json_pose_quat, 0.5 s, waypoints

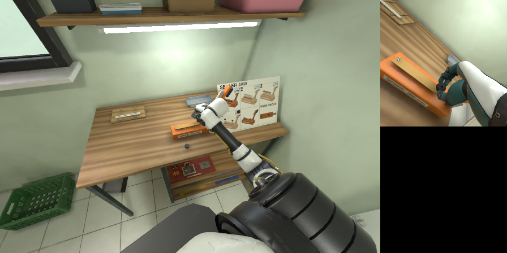R 511 -419 905, 14 -3 -99, 97 -19 15, 19, tips 14 30 124, 24 64 125, 6 64 124, -10 43 56, -22 42 51. Base. Head -34 45. Camera 76 -50 1449, 56 -39 -73, -56 -83 2
{"arm": {"position": [0.511, -0.419, 0.905], "rotation": [0.058, 0.771, 0.633, 0.045], "gripper": 0.019, "thumb": [0.014, 0.030, 0.124], "index": [0.024, 0.064, 0.125], "middle": [0.006, 0.064, 0.124], "ring": [-0.010, 0.043, 0.056], "little": [-0.022, 0.042, 0.051]}, "base": [0.000, 0.000, 0.000], "head": [-0.595, 0.787]}

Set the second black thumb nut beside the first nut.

{"arm": {"position": [0.432, -0.367, 0.885], "rotation": [0.052, 0.689, 0.721, 0.053], "gripper": 0.004, "thumb": [0.016, 0.048, 0.119], "index": [0.022, 0.053, 0.122], "middle": [0.006, 0.056, 0.121], "little": [-0.021, 0.042, 0.051]}, "head": [-0.592, 0.788]}
